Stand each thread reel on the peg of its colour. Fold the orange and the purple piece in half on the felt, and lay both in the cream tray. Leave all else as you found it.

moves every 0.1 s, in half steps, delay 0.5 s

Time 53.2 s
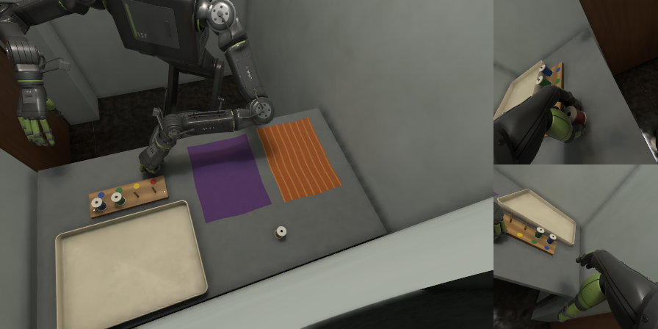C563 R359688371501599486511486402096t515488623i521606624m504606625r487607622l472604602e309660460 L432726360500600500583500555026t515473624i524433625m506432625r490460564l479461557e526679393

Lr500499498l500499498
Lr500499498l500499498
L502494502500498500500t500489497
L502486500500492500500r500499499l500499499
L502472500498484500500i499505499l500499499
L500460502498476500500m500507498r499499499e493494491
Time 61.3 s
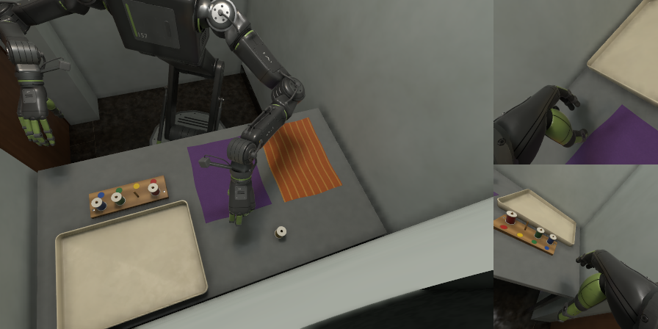C563 R359688371501599486511486402096t515488623i521606624m504606625r487607622l472604602e309660460 L510701311499600500494500600047t515485624i524423625m506422625r490460566l479461559e547662400

L583520477
L564538483
L537542490
L514534498
L502520500e498500500
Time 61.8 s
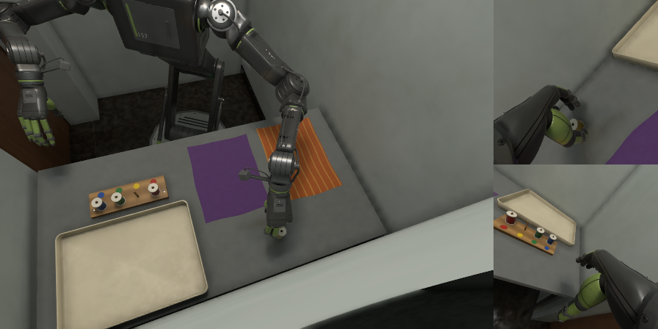C563 R359688371501599486511486402096t515488623i521606624m504606625r487607622l472604602e309660460 L537702303499600500494500600047t515485624i524423625m506422625r490460566l479461559e550659402

L500506502e500498500
hold
hold
hold
hold
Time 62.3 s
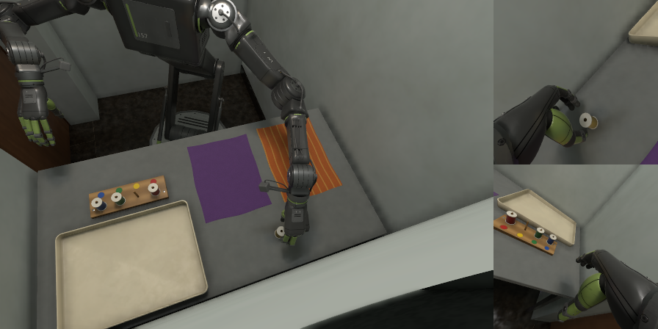C563 R359688371501599486511486402096t515488623i521606624m504606625r487607622l472604602e309660460 L549711299499600500494500600047t515485624i524423625m506422625r490460566l479461559e547661399

hold
L496496504
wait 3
L500512502
L498526504
R500498502 L496542504
